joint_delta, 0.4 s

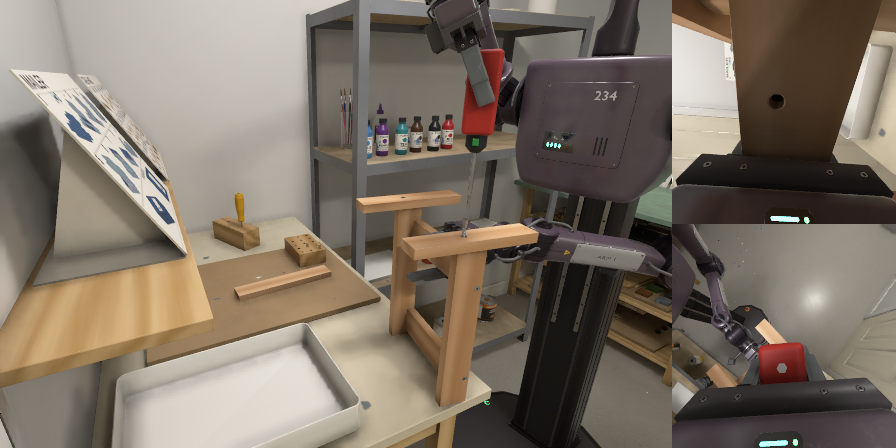R joints 142 1 -129 61 -68 83 33, 510 13 551, -20 35 -91, 87 50 0, 42. L joints -10 -2 -47 106 29 -6 77, 503 -91 259, 95 -31 -1, -1 1 -100, 59. Torso joints 819. Base. Camera 1006 320 574, -57 -74 -36, -79 61 -1

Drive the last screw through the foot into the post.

R483525530522488463501490 L500502497487503514494490 B500500500
